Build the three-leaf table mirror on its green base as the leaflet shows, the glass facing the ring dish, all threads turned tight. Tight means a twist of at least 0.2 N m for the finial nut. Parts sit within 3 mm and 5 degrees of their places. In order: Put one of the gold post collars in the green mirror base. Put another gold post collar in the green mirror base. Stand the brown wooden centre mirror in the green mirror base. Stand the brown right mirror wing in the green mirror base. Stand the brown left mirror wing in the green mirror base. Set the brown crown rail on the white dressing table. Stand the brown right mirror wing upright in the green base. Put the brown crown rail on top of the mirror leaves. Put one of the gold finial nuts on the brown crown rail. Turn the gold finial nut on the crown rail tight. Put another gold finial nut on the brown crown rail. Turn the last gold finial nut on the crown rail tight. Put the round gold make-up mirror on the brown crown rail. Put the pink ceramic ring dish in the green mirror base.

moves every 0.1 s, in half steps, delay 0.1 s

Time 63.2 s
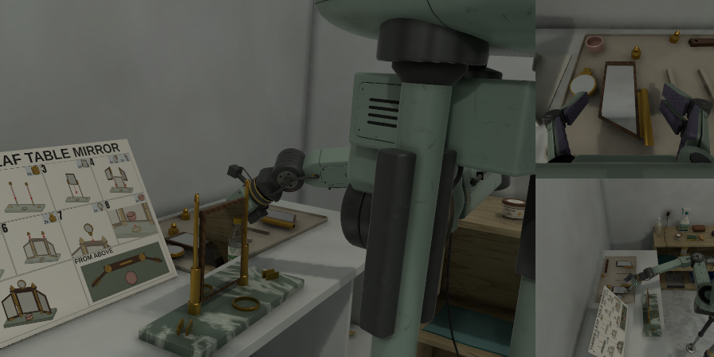C512 R471590540436564541554500584109e594537484

R489516507
R483524511
R481528512
R481528510
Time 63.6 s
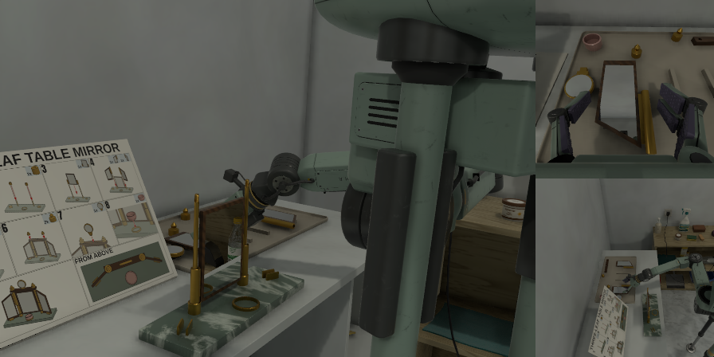C512 R468594542436565541554500584103e591540487

R483524511
R486520508
R492514505500502500481
hold
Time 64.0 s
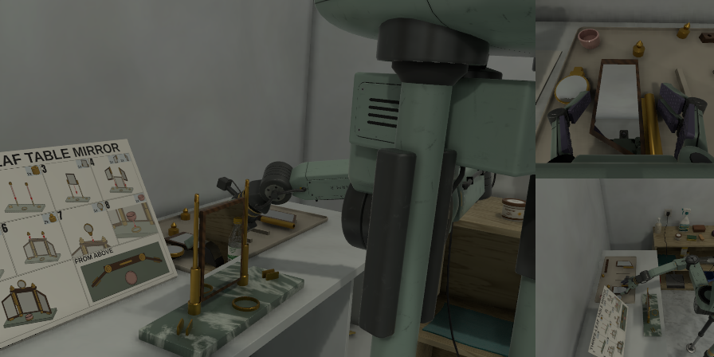C512 R465598544436565542554500584103e588544489

hold
hold
hold
hold
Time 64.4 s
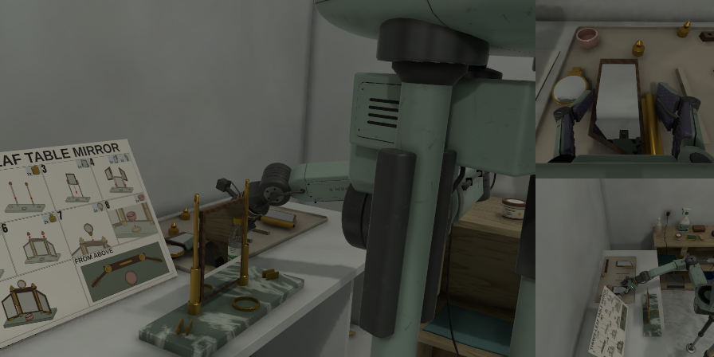C512 R465598544436565542555500584095e588544489

R500500500
hold
hold
R502486501
R506470502
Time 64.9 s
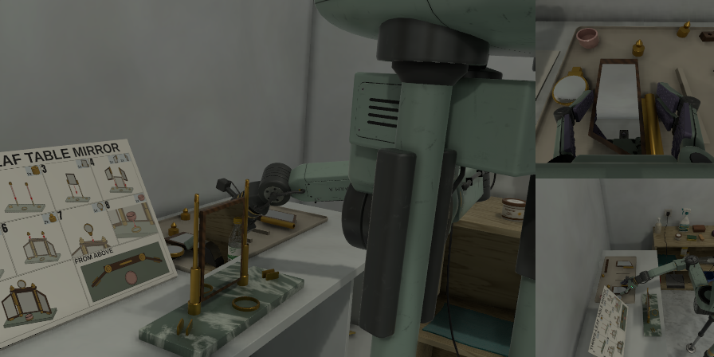C512 R465598544436565542555500584095e588543489

R522456504500498500500e515452488
R542448507497494501500e528438476
R565448513496492501500e543448465
R586454516494490500500
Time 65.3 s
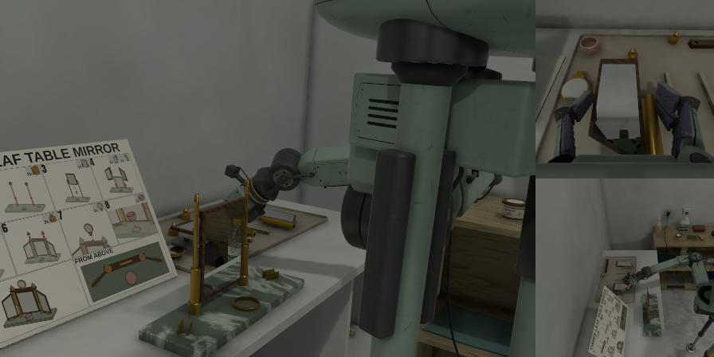C512 R473588545435566539552501585095e594533484

R600464517494486498500
R607472516494482498500
R613476511494476498500
R618482509492470497500
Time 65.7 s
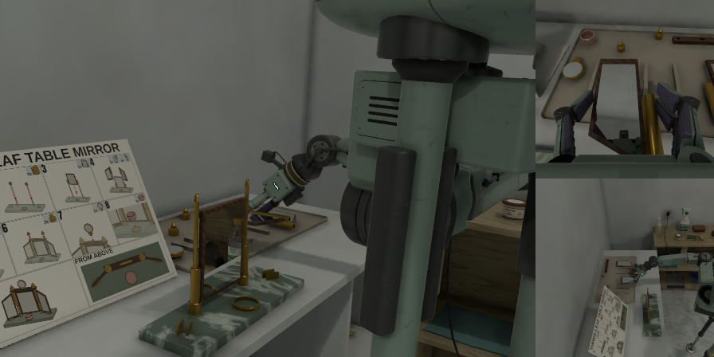C512 R495581548432568528541503591095e606537473

R624492505494462498500
R625502501494456498500
R625514497498450499500
R625524495500444500500
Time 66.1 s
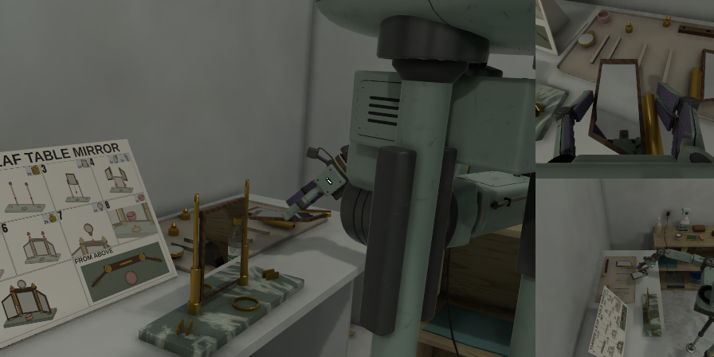C512 R521581549428570505512506599095e610548468

R621534495503440503500
R622542498506440507500
R611544500508446507500
R603540504508452507500
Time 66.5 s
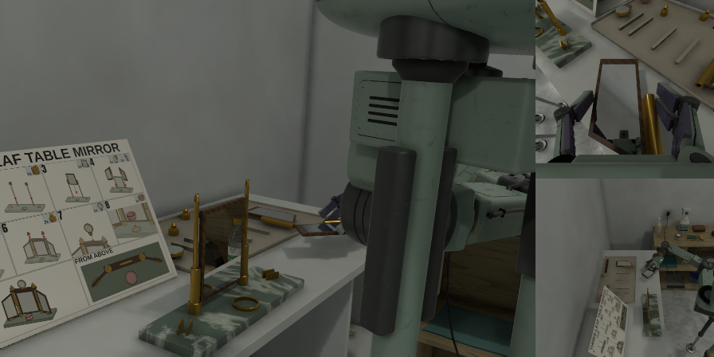C512 R545589548428567479472501596095e606554473

R579532505507464505500
R554522505505476504500
R527512501504488501500
hold
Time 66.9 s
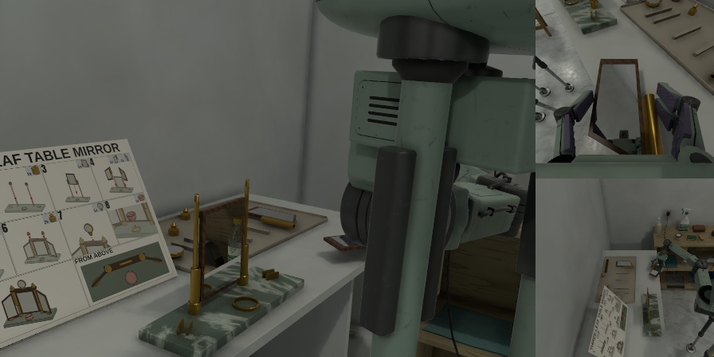C512 R557593549431565469455495589095e600554478

hold
hold
R500510500
R498522499499500502500
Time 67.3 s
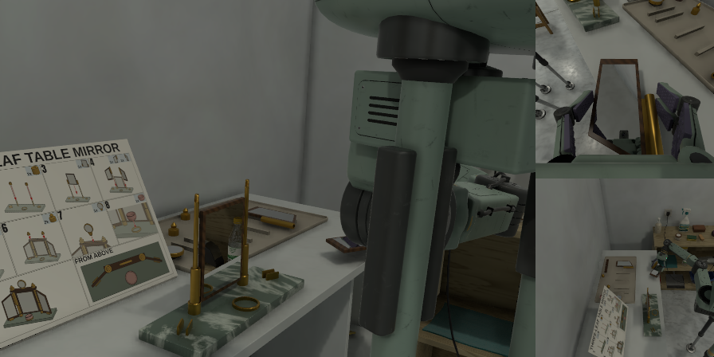C512 R557594549431566469455495589095e600555478

R498530499
R498532499
R500524500
R500516500500500500517
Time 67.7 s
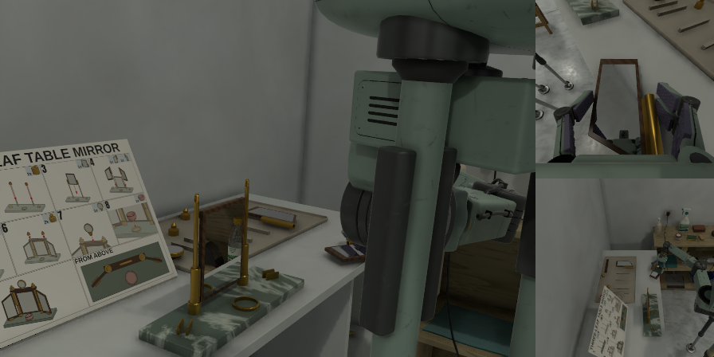C512 R557600549431565468455495589095e599558478

hold
hold
hold
hold
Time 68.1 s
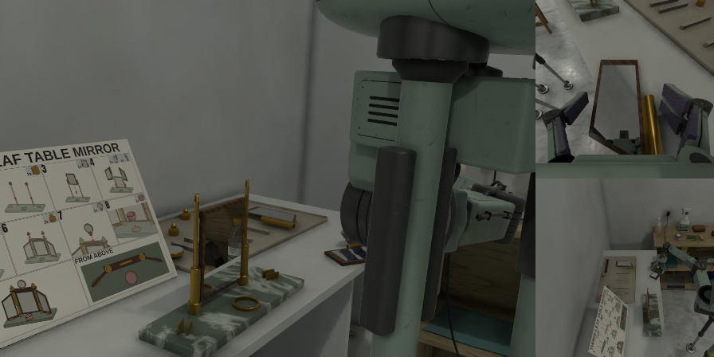C512 R557601549431565468455495589112e599558478

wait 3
R504486499497500501500
R508468496495502502460
R517448483483508506460
R526434465470516512460
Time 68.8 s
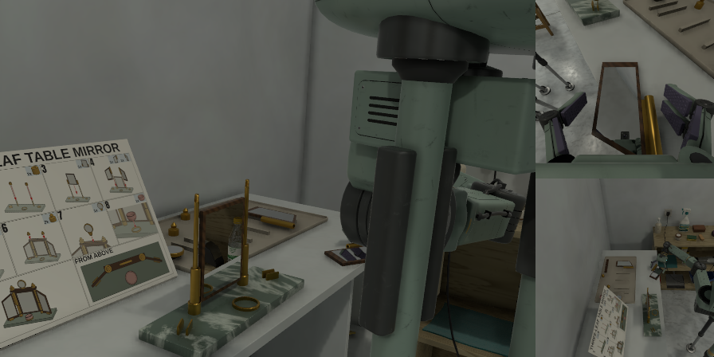C512 R558597548429563467456497590111e600556478

R540430449453526517460
R551432436439536520460
R564446436429544519460
R570466447424546517460
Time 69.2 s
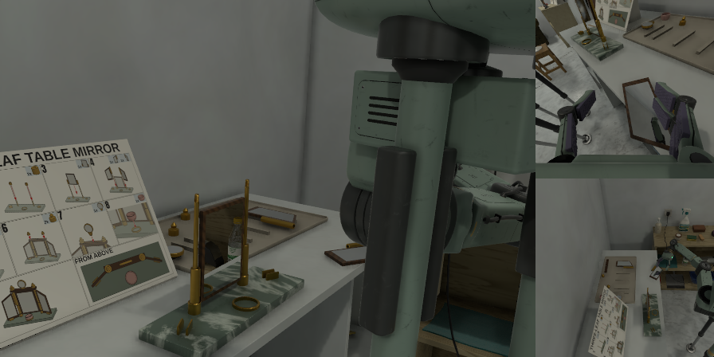C512 R567583537416542465475526593081e610559467

R575490464422550516460e543522435
R575510481422552514466e535524434
R566532499427552514500
R553548513429554514500
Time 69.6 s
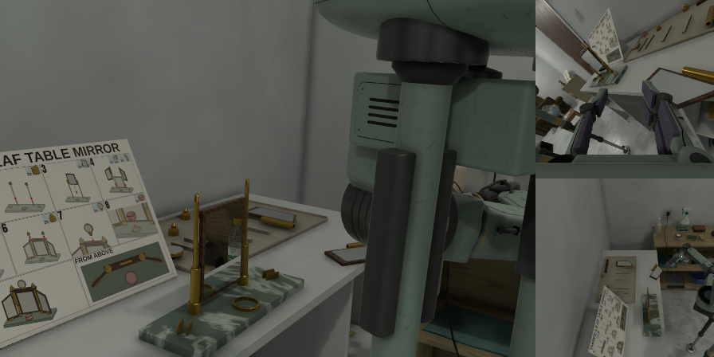C512 R582581531403517483500571570045e617564454

R529562526432554518500
R509570533435556521500
R485572535442554524500
R472566535452550525500
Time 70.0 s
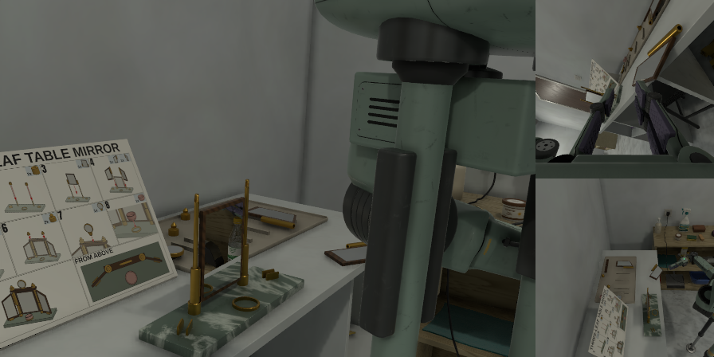C512 R587594536401503517508596527033e619575440

R468552529467540520500e499544440
R473538522477528515500
R483518511488516509500
hold
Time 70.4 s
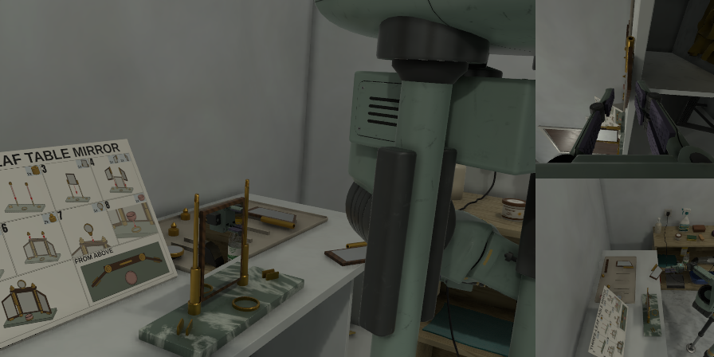C512 R581604542409496540498600504033e618583432

hold
hold
R492502504501500498500
R484502509
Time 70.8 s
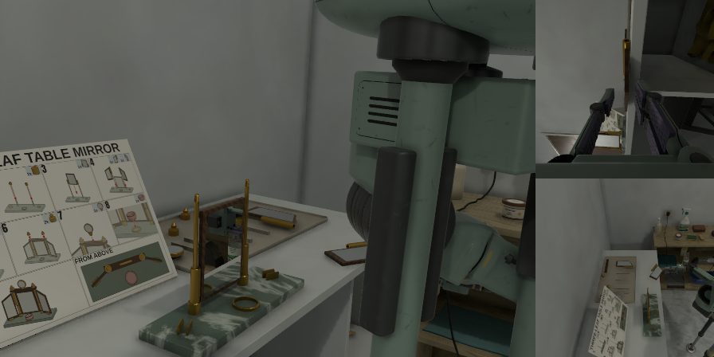C512 R581604542409496542498600504033e618583431

R474502514
R468502518
R466502517
R469500516
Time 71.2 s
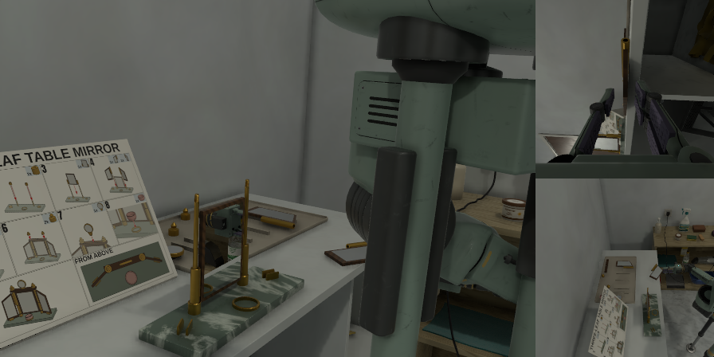C512 R576605545409497541498600504033e617584433

R476500513
R484500509501502498466
hold
R497500501500500500500
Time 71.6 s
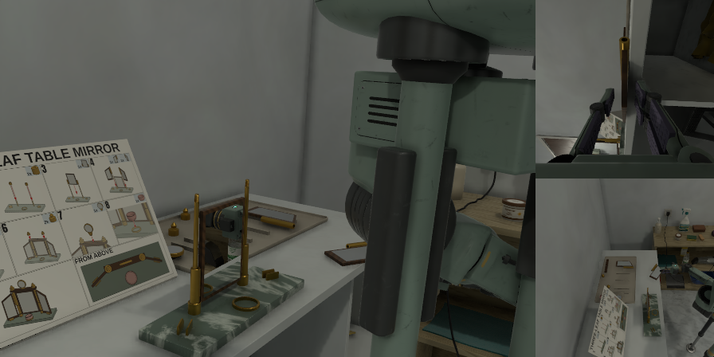C512 R571605547409497542499600504032e617584434

hold
hold
hold
hold
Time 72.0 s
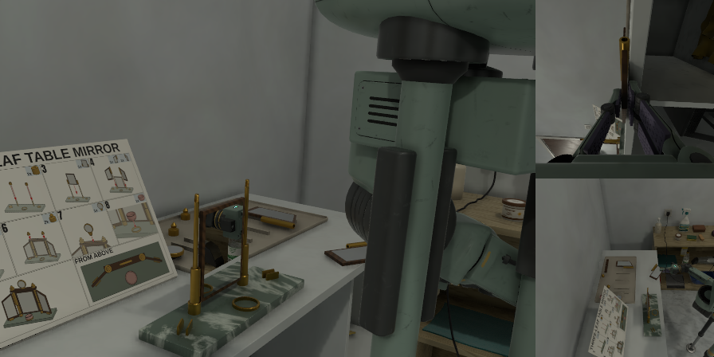C512 R571605547409497542499600504008e617584435

hold
hold
hold
R498486499
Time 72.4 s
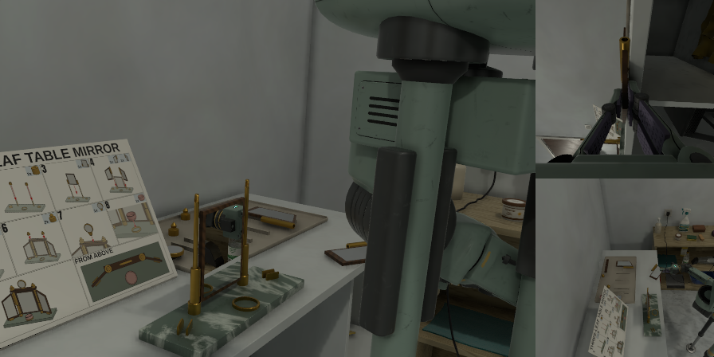C512 R571605547409497542499600504007e617584435

R496468501503498499500
R485442501508492496500
R470426500515482493500
R449414499526472488500
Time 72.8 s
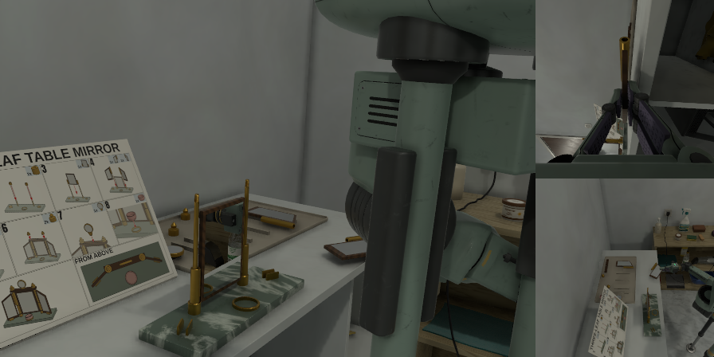C512 R569597547408498538501600507007e618580436

R431404496536462483500
R421402490541456481500e494442574
R421404484545454482500e489438577
R426410475549454484500
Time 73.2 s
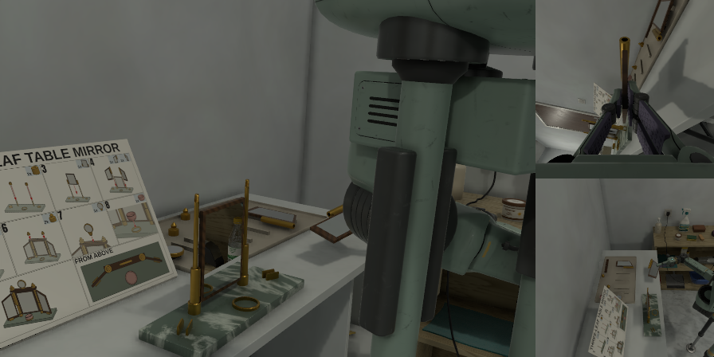C512 R555578546401504512508594533007e617568450

R429412468550456484500
R435414455556458486500
R442418443562462487500
R446424431564466489500
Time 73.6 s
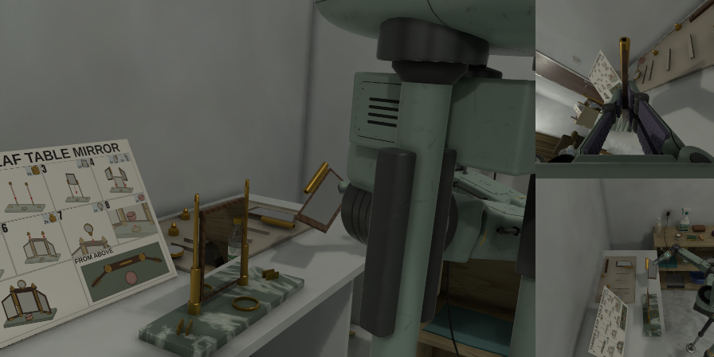C512 R541560538403517484502573568007e615558459

R445428422563466491500e507462498
R437432415561464490500e506456500
R432440413557460489500
R427448414551456489500
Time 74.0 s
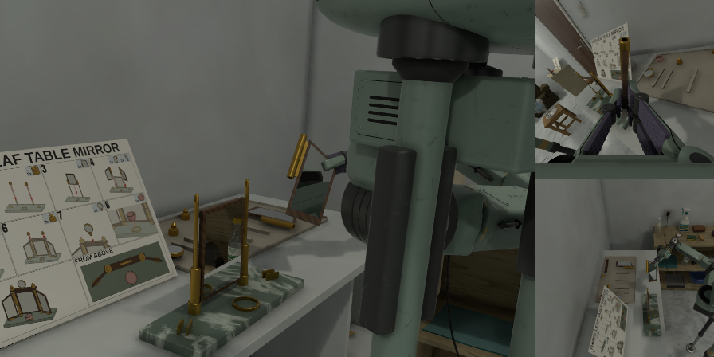C512 R528545522411535473486536592007e616549460

R427450416545454489500
R431458420540454489500
R438464424536454488500e471448538
R454474440527464491500
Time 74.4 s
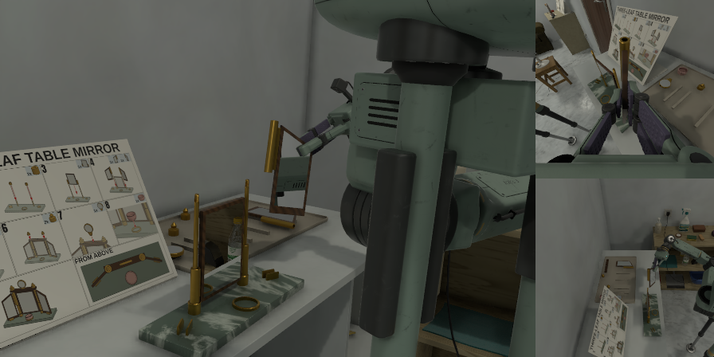C512 R513536505426554460457508590007e611539467

R468482459519474494500
R486492480509488499500
hold
hold
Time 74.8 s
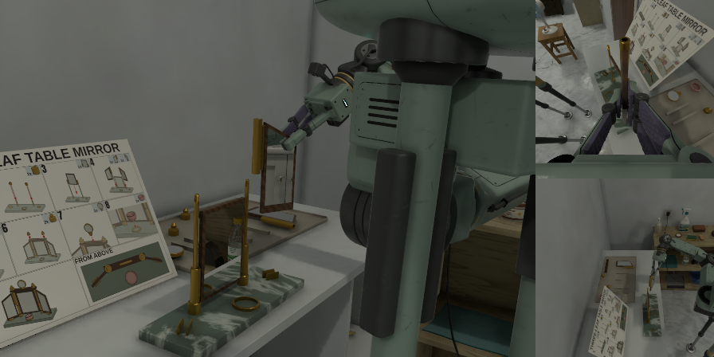C512 R508533497435562456444500583007e608535471

hold
R493502502
R486506503
R483510505
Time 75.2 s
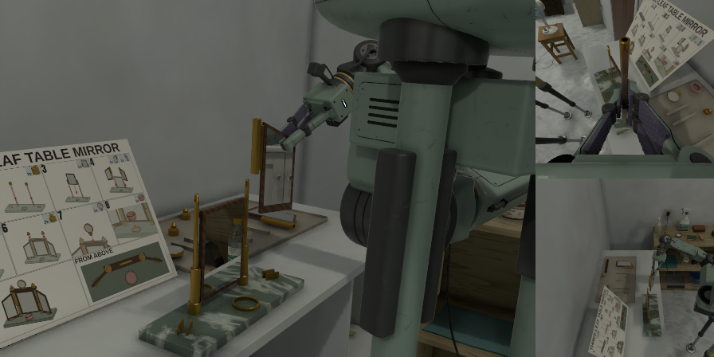C512 R507533497435562456444500583007e608536471

R483512505499500502500
R490512503
R497510501
R499510502496502499500
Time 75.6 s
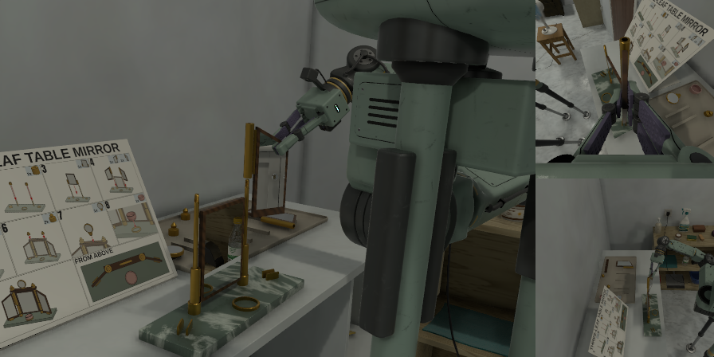C512 R504536498435561456444500583007e607537472

R499512504495502496500
R498512506493500495500
R496510505493500495500
R497510503
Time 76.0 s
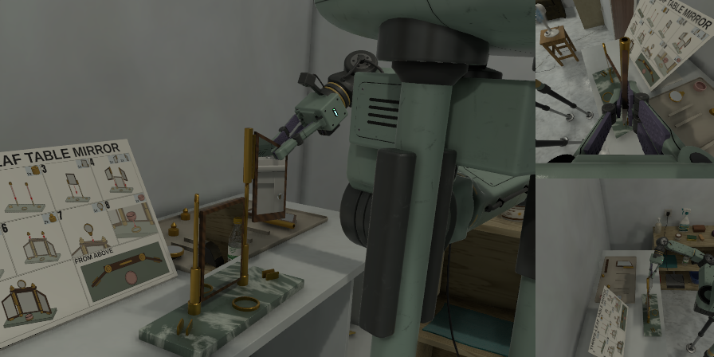C512 R504538499436561453444505583007e606537474

R499510502
R503510499504500501500
R503508497507500505500
R503506497507502505500
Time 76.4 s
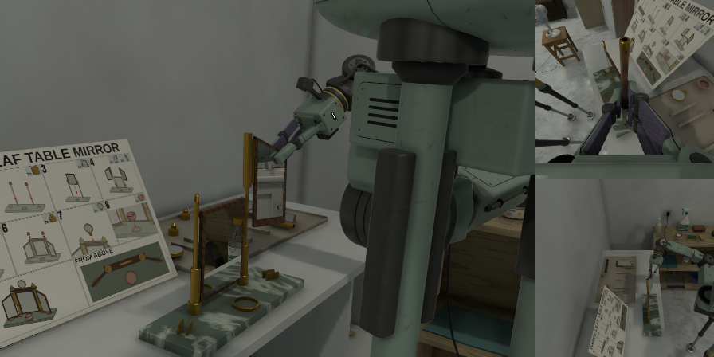C512 R504540499436561454444503583007e606539473

R503504497507500505500
hold
R501500498
hold
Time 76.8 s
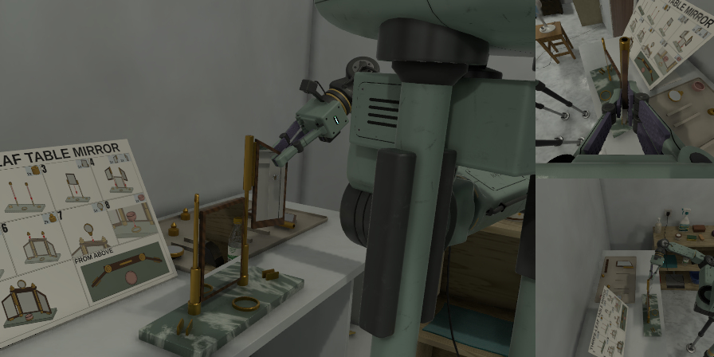C512 R504541498435562456444500583007e607540472

hold
R500512500e503504497
R500530500e508512496
R500550500e510524491
R502564501
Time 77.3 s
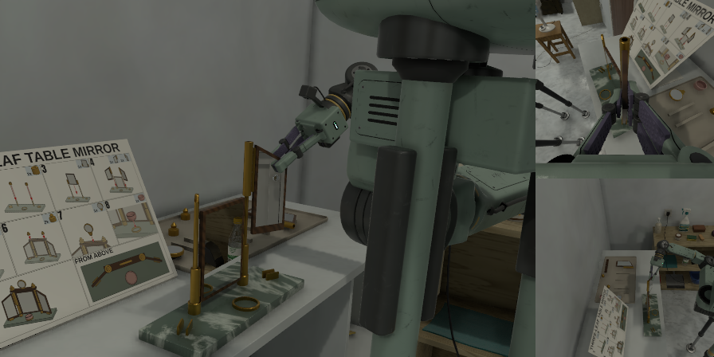C512 R504547498435562456444500583007e608543471

R502568501
R501572498
R500562500
R500550500500500500500
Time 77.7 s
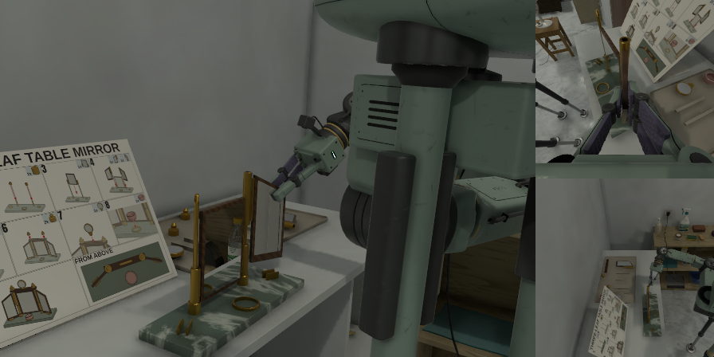C512 R504561498434561456444500583007e610552469

R502534501
R502524501
R502516501
R502510501
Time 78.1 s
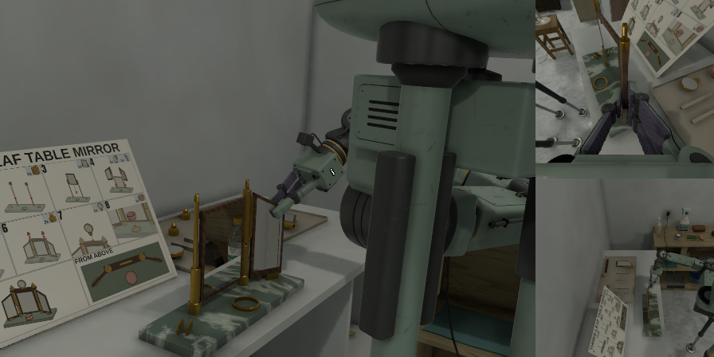C512 R504567498434561456444500583007e610555468

hold
hold
hold
R500500500500500500516
hold
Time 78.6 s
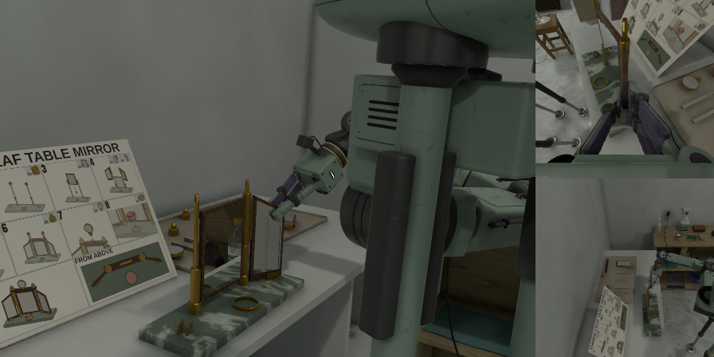C512 R504567498434561456444500583008e610555468

hold
hold
hold
hold
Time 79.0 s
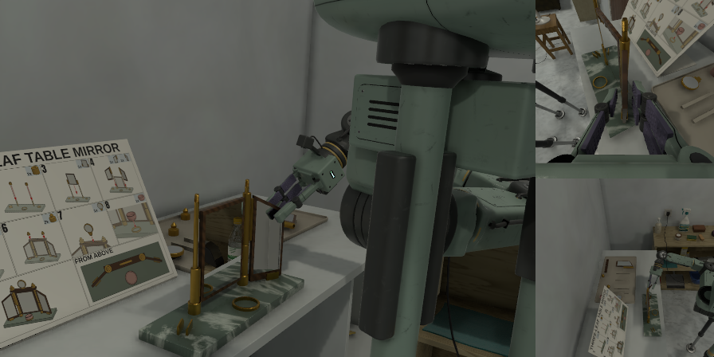C512 R504567498434561456444500583023e610555468

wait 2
R509490505
R519476513498502499540
R526466527493510495540e505470498
R529464538486520491540e504456499
R525470554475536482540
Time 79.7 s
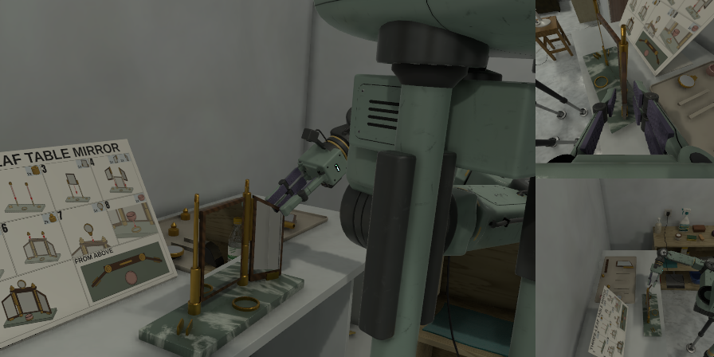C512 R508562502434561457448504585034e611550467

R517482564462552475540
R508494571453566472540
R503502580447574470540
R498506582446576472540
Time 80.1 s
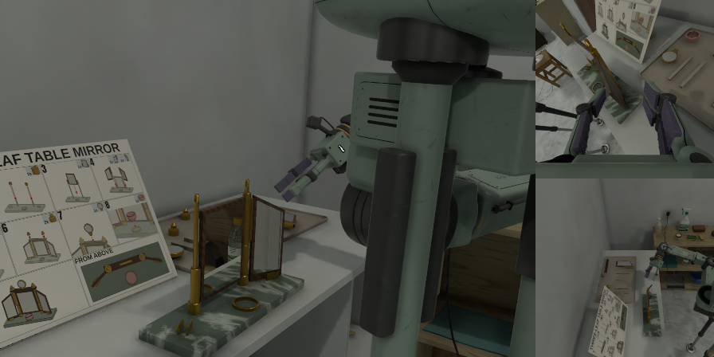C512 R512559515429562466488536593069e611538468

R495508583446578474535e483434511
R494512587442580477500e478434513
R493514589442582479500
R490516590443582481500
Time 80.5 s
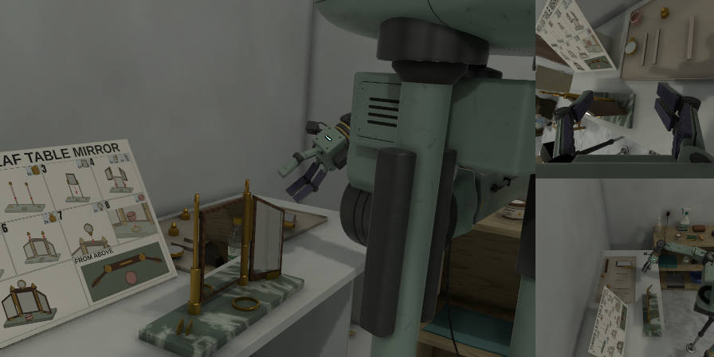C512 R511561533426565480542566562105e606525471

R489516590444580484500
R488520591443582486500
R488522591445582488500
R488526591446582491500
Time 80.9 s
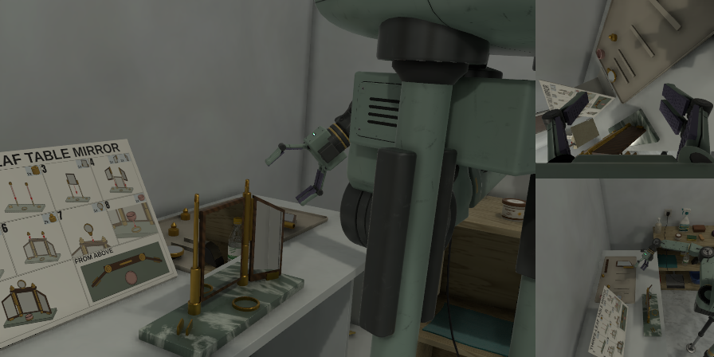C512 R509565552427568495568573498109e597517477

R489528594445584493500
R489532594446584495500
R490534592450584497500
R494540593449588499500
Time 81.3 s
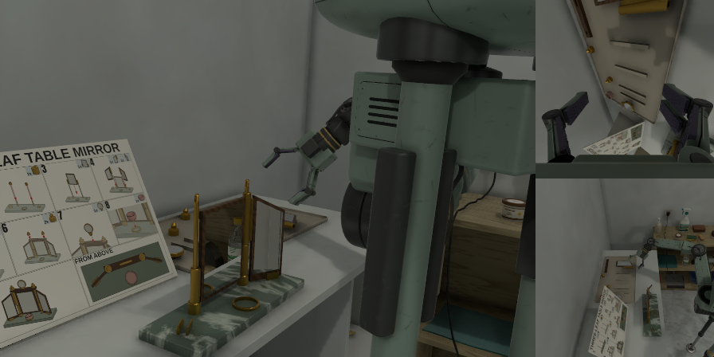C512 R507570571432572509550556434109e584513485

R497542590452586502500e438508537
R502546588454586504500e439522537
R506552587454586504500e439536537
R509552580459584506500e442536536
